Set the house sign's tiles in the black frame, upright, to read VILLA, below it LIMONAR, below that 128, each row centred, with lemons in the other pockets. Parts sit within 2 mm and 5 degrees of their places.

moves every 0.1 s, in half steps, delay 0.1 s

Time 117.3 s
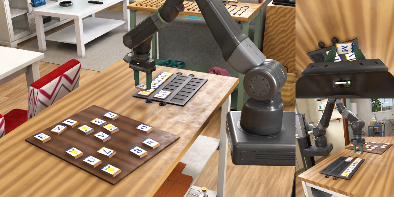C526 R486698684500600500421500562054e530574634

R580504546498486500500
R572510541498486500500
R561518536498486500500
R548524527498486498500
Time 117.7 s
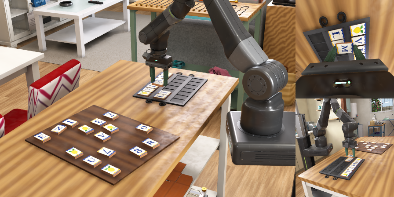C526 R504699695500600499415501553054e537573642

R534524519498488498500
R523520510498492500500
R514512505498494500500
R506506501
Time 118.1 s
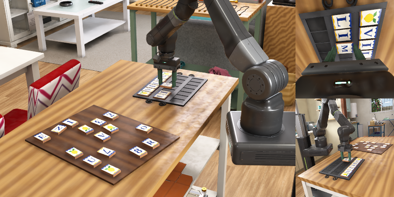C526 R512704700501600497411502545054e539575647

hold
hold
hold
hold
R500512498
